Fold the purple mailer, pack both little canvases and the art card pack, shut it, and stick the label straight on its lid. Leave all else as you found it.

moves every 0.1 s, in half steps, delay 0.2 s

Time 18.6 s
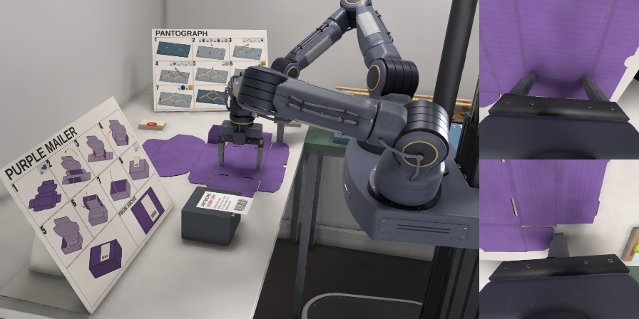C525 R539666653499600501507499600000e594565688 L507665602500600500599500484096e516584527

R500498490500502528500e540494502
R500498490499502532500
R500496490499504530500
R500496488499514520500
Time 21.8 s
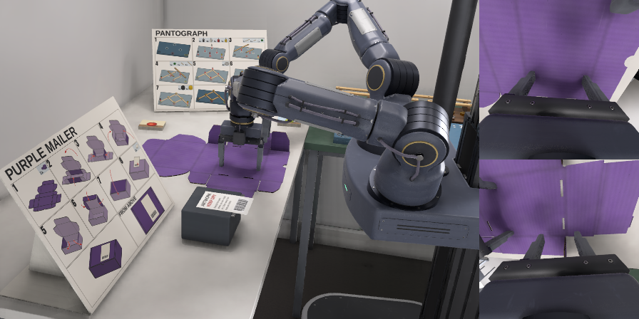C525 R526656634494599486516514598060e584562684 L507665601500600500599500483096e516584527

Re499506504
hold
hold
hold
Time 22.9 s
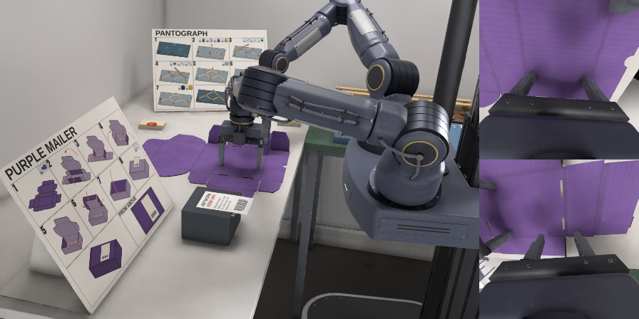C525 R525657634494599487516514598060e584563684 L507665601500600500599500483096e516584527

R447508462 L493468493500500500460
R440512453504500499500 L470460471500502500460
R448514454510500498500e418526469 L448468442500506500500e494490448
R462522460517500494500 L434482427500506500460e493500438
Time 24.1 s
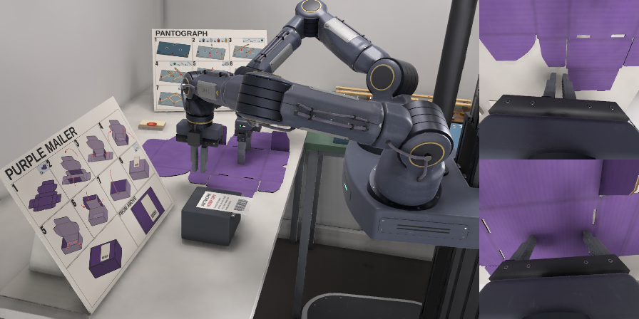C525 R510665621500600500517500598096e557571673 L478655571500600500596500473000e516581504

hold
hold
hold
R504520499
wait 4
L500500502
hold
hold
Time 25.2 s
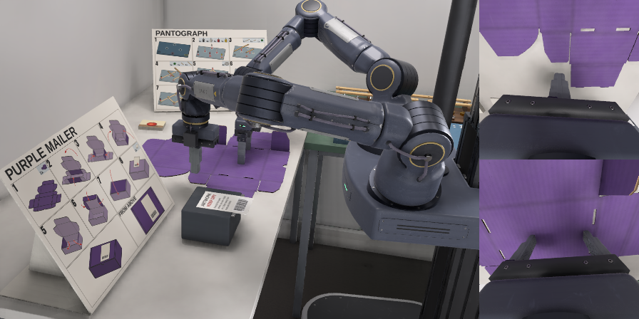C525 R510665621500600500517500598096e557571673 L478655571500600500596500473000e516581504

hold
L502532500
L502564500500502500500
L502562502
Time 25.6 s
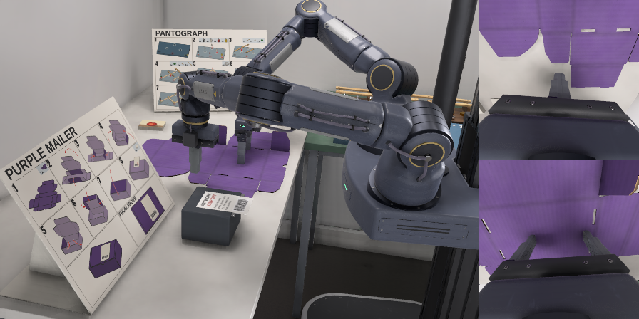C525 R510665621500600500517500598096e557571673 L478659571500600500596500473000e516582505

L501536504
L502514510
L504504517e498510512
L504504517501500504500e499508504
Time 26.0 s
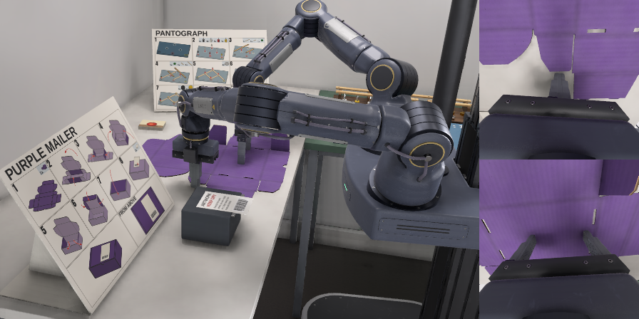C525 R510665621499600500517500598096e557571673 L478666572500600500596500472000e515586506

L505502509503500509500
L503502509507498519500
L503500509510498526500
L503498509512498530500
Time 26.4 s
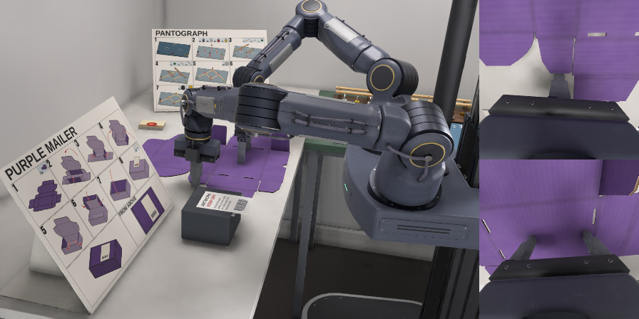C525 R510665621500600500517500598096e557571673 L478666573492600501596508473000e515585505

L503498509510496530500
L505498509507486519500
L506498511505480507500
L506492511510486500500
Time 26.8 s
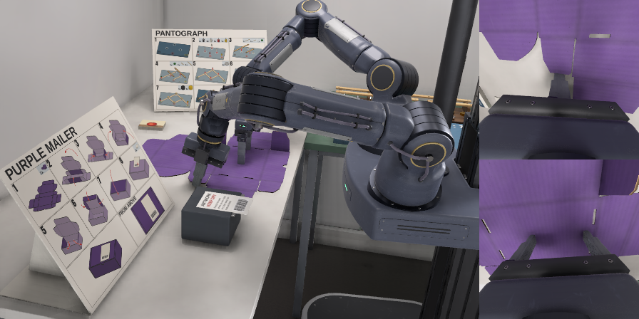C525 R510665621500600500517500598096e557571673 L478665573473596504594527479000e517579502

L504486513519498497500e502506470
L506478515527506492500e503516452
L505472519532510491500e506518444
L506466527534512487500e505524450
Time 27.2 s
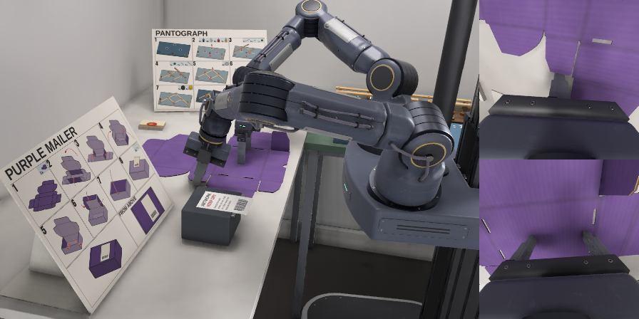C525 R510665621500600500517500598096e557571673 L478663573475596512595527487000e517580497

L509466536531512484500
L509466546519510481500
L510468554505506481500
L512482567499504482500
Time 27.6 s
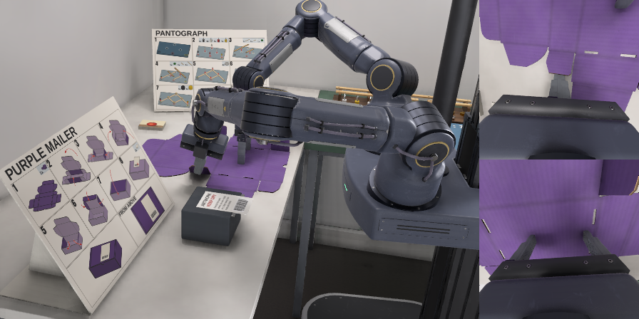C525 R510665621500600500517500598096e557571673 L480656580487594533597519484000e518584491

L514500567496502483500
L512524556498500486500
L509538546498500490500e490542553
L508546529e493542535
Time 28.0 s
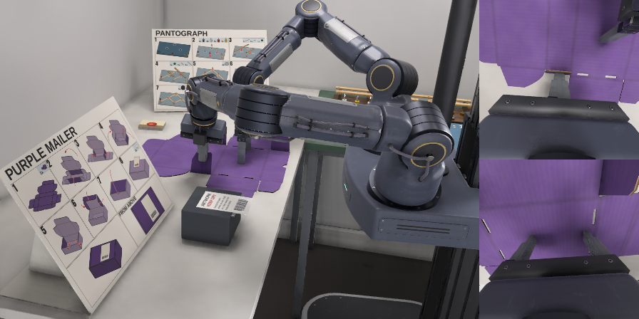C525 R510665621500600500517500598096e557571673 L482657594501595531598505482000e515587505

L504544513e498526514
L502530502
L500510498
L505488493494500501500
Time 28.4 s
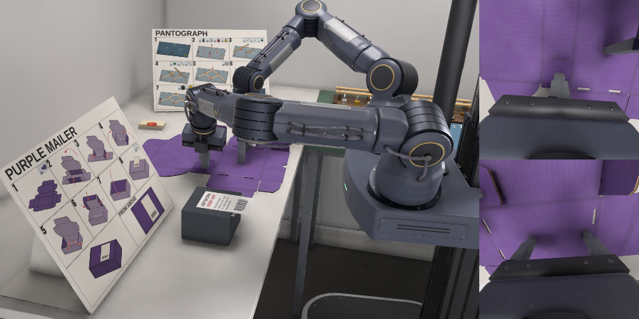C525 R510665621499600500517500598096e557571673 L483664597502595531598504482000e514593509

L517468484486498502500
L538460475479498505500
L558468462475500504500
L570488450479504503500e509458477
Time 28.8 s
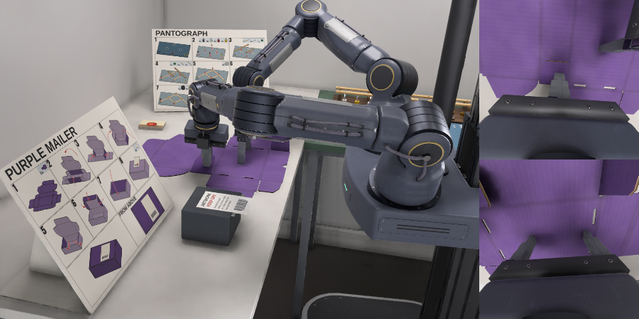C525 R510665621500600500517500598096e557571673 L487659594500598522598504483000e515586510

L572506438486506500500e508474459
L573514430488506500500e509478453
L573514432490506499500e511476455
L575516434490506499500e510480457
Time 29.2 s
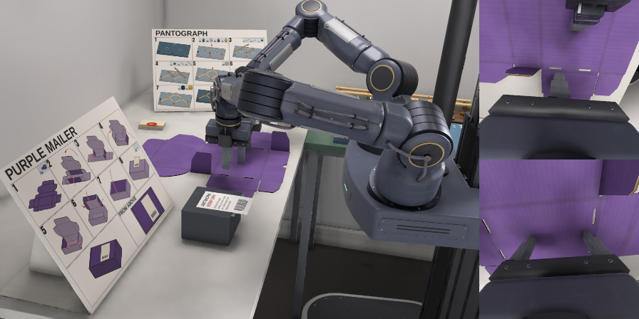C525 R510665621500600500517500598096e557571673 L502659582499600510598503479000e517578503

L573516432490508499500e512482463
L573516432490508499500e512484461
L568516439490506499500e510486471
L544520464
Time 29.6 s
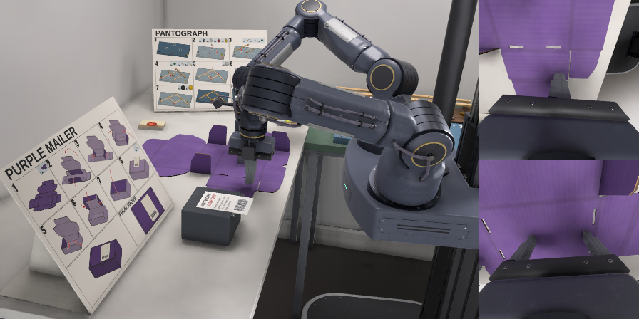C525 R510665621500600500517500598096e557571673 L517662568500600503596501474000e519574494

L518522491498502500500
L504516511
L504506517
L502504512501498504500
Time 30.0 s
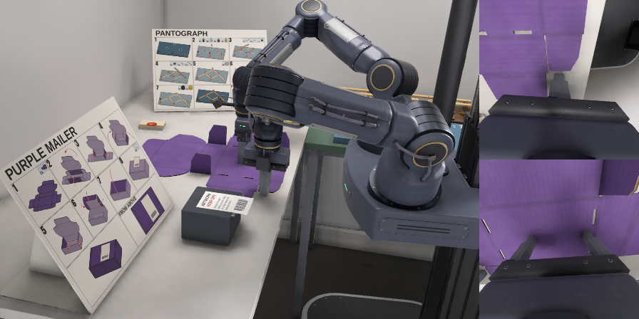C525 R510665621500600500517500598096e557571673 L523666564500600500596500472000e519574494

L503504509503498509500
L501502508506498517500
L501500508510498526500
L501500508511498532500e504482511
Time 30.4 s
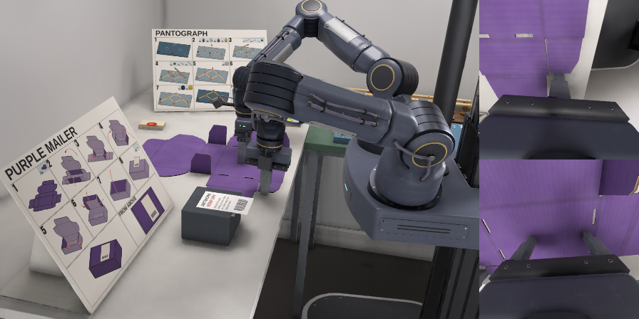C525 R510665621500600500517500598096e557571673 L523666565493600500596507473000e520572496

L501498508510496530500e500492512
L503498509508488517500e498500514
L505498509505480505500
L504492511510486500500
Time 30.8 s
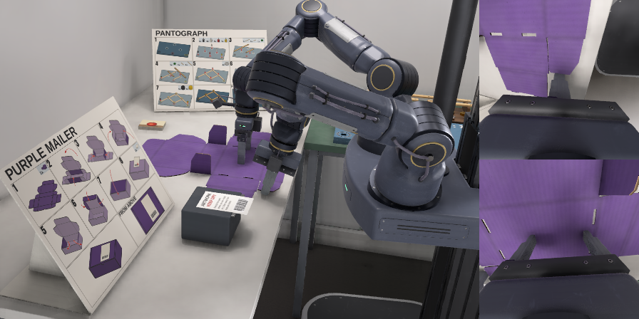C525 R510665621500600500517500598096e557571673 L524665565473596504594527479000e520569498

L502484512519498497500
L502478514527506494500
L503474519532510491500
L504470525532512487500
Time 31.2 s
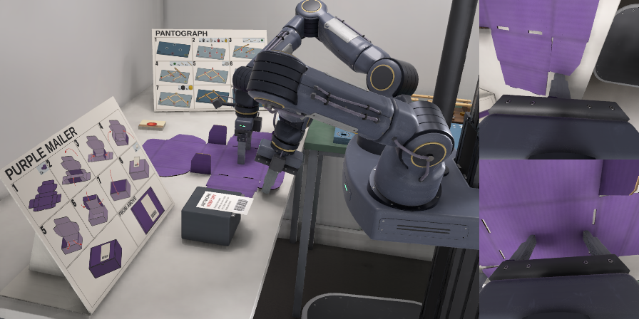C525 R510665621500600500517500598096e557571673 L524663565475596513595527487000e522568492

L505466533531512484500
L505464545519510483500
L508468556505506482500e487512522
L512482567499502482500
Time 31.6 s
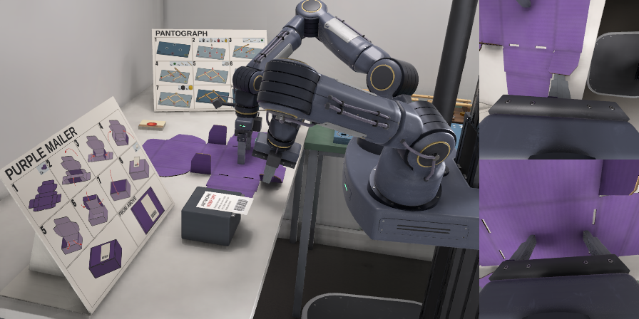C525 R510665621499600500517500598096e557571673 L525656571487594532597519484000e525568482

L514500567499500482500
L512522556498500486500
L509540546498500490500
L508546529
